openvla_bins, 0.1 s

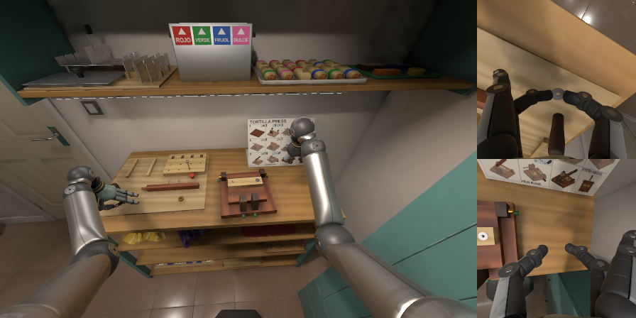R 268 4 745, 21 47 86, 94 -32 -6, 27, tips 0 -23 145, 23 101 130, 0 22 147, -23 101 131. L -583 225 768, 3 69 72, -90 34 -28, 14, tips 0 19 129, 23 -84 143, 0 -13 131, -23 -84 143. Base. Head 0 41. Camera 725, 0 -75 -66

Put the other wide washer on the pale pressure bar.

128 128 128 128 128 128 55 128 128 128 128 128 128 128 128 128 128 128 128 137 111 119 136 125 126 0 128 128 128 128 128 128 128 128 128 128 128 128 128 128 128 128 128
